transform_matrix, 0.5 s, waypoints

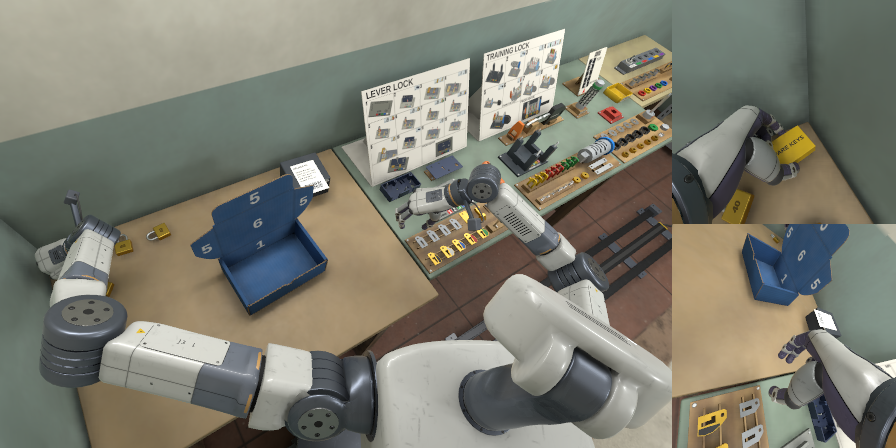R 519 -51 111, 2 0 -100, 13 99 1, 46, tips 15 16 124, 24 77 125, 6 78 125, -10 40 67, -21 39 59. L 417 824 48, 36 22 -91, 47 -88 -3, 29, tips 15 -16 124, 16 -76 125, 6 -45 63, -10 -42 57, -22 -42 52. Base. Camera -4 271 934, 52 -11 -84, -2 -99 12
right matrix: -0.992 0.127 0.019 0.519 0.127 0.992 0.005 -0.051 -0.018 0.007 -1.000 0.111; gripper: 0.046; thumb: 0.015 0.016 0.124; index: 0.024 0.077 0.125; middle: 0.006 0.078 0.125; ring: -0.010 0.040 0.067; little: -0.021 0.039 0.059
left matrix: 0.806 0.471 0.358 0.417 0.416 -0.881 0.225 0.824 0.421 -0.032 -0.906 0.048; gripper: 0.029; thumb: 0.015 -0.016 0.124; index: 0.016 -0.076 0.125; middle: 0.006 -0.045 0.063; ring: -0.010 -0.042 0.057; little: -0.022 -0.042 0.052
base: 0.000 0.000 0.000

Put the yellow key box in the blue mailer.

right matrix: -0.992 0.127 0.019 0.519 0.127 0.992 0.005 -0.051 -0.019 0.007 -1.000 0.111; gripper: 0.047; thumb: 0.015 0.015 0.124; little: -0.020 0.039 0.059
left matrix: 0.842 0.393 0.369 0.413 0.342 -0.919 0.197 0.812 0.416 -0.040 -0.908 0.084; gripper: 0.014; thumb: 0.018 -0.049 0.115; index: 0.019 -0.043 0.115; ring: -0.010 -0.043 0.056; little: -0.022 -0.041 0.051
